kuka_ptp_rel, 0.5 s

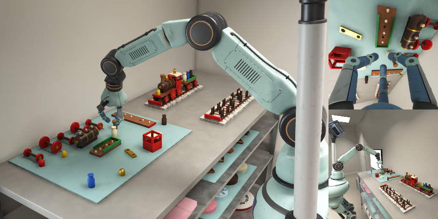R joints -7 40 72 -17 51 38, 647 22 126, 21 -19 -96, 89 -36 27, 26, tips 0 -21 146, 18 11 147, -18 11 146. Torso joints 286. Base. Camera -155 965 683, 48 -79 -39, -85 -53 1

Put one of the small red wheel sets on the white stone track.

PTP_REL {A1 3.37, A2 11.03, A3 -15.38, A4 -2.46, A5 -2.45, A6 16.77}
GRIP(26.6)
